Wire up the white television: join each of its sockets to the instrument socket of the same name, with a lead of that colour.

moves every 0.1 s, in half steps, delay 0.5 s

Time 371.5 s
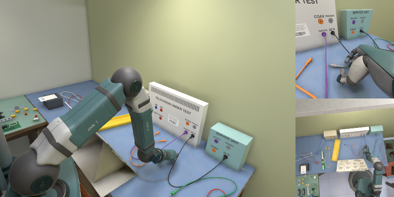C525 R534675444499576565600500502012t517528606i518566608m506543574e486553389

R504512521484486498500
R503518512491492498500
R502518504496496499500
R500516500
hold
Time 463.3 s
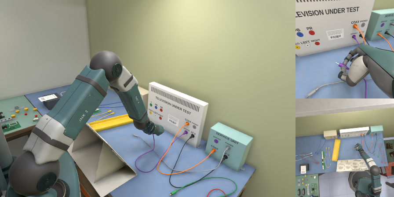C525 R518658466479576561598519509000t518535606i520554608m507545563e471540389

R579496430504536514500i501490493
R579496430504534514500t501510494i501491494
R585494444506534512500t501509495i501492495
R590490464506534515500
R597488487508532516500t501510495i502490494
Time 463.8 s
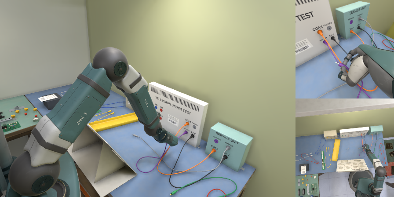C525 R537656446490572569592532480000t518535606i520554608m507545563e478538380

R602484504508532516500t501511494
R601486514508530516500
R595492519507526513500
R580506528505516509500
R562518531502508504500
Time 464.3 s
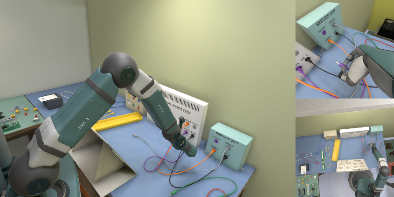C525 R560654433503568574576546454000t518535606i519554608m507545563e486542375

R545518530
R530514524
R516506512501500498500
Rt502509495i501491494
Rt501506497i500494496
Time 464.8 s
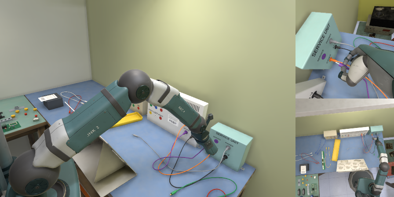C525 R584653439511564576558558442000t518535606i520555608m507545563e496557379

Rt501504498i499495497
hold
R500500500t501505498
hold
R500500500499498502500
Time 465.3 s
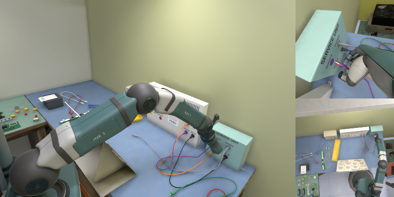C525 R590655444512564576557558442000t518535606i521555608m507545563e499562380

R503498502492494507500t501506497
R508494503486488512500
R509494505483484512500
R508494503484484510500t500507497i501494497
R506500502489490507500i501493497
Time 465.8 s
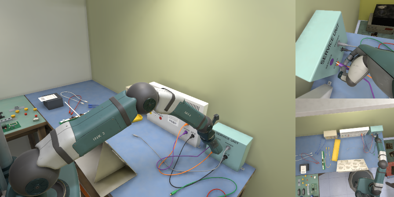C525 R590655444512564576557558442000t519535606i519554608m507545563e499562380

R505506504t501508497
R503508505i501493496
R502506504500500500500t501508496
R503506502i502492495
R503508502
